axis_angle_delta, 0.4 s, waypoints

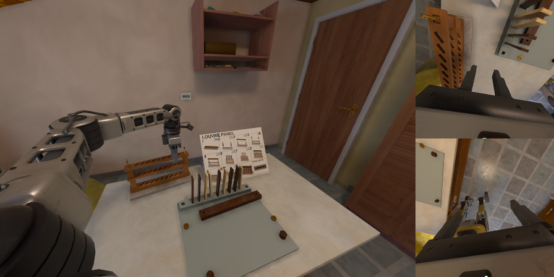R 320 -220 411, 0 0 -100, 0 -100 0, 110. L 437 520 235, -4 1 -100, -48 -88 0, 37. Base. Head 39 25. Camera 111 58 583, 70 57 -42, 63 -78 0

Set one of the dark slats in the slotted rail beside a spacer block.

right position: 0.0 0.0 0.0
left position: 0.5 -10.2 -1.6; rotation: 0.41 0.86 -0.29 10.4
base: 0.0 0.0 0.0
